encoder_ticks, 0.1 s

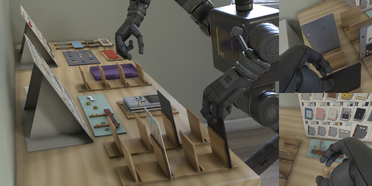R joints 147 27 -124 111 -68 34 -83, 466 33 213, -21 65 -73, 95 -6 -32, 26, tips 15 26 124, 23 67 126, 6 68 126, -10 40 66, -21 39 59. L joints 122 101 -93 108 104 -81 18, 372 456 147, -16 -34 -93, -98 -2 18, 10, tips 15 -35 125, 23 -60 126, 6 -61 125, -10 -40 66, -22 -39 60. Torso joints 189. Base. Camera 825 1295 531, -27 -90 -33, -96 29 0
3718,2350,636,3307,1276,2432,1107,26,15,26,124,23,67,126,6,68,126,-10,40,66,-21,39,59,3438,3195,994,3273,3227,1129,2250,10,15,-35,125,23,-60,126,6,-61,125,-10,-40,66,-22,-39,60,189,0,0,2048

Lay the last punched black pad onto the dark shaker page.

3719,2351,637,3307,1277,2433,1107,26,15,26,124,23,68,125,6,68,126,-10,40,66,-21,39,59,3441,3206,975,3290,3220,1147,2253,0,15,-41,125,23,-53,126,6,-56,125,-10,-39,66,-21,-39,60,189,0,0,2048
